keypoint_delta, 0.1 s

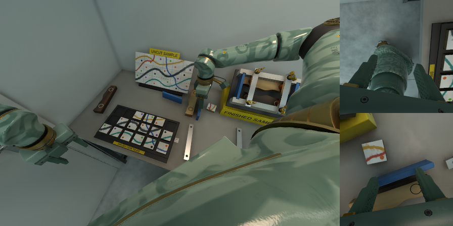R 172 445 378, 17 98 -10, -45 -1 -89, 64. L -349 422 116, 1 100 -1, 59 0 81, 64. Base. Head -30 55. Camera 525, 0 82 57, 100 0 0

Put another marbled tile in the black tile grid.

R544513512506500494504499496 L500500500 B500500500
